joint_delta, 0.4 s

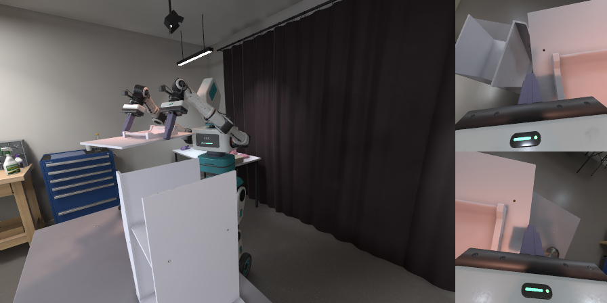R joints 126 12 -91 42 -88 96 28, 650 -163 591, 49 -4 -87, 0 -100 5, 0. L joints 114 6 -56 43 57 -110 -150, 643 149 592, 49 7 -87, 5 -100 -5, 0. Torso joints 401. Base. Camera 1232 810 703, -84 -50 -22, -50 86 -3

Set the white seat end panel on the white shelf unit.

R501499516514521488508500 L499496515514519510510500 B497500502
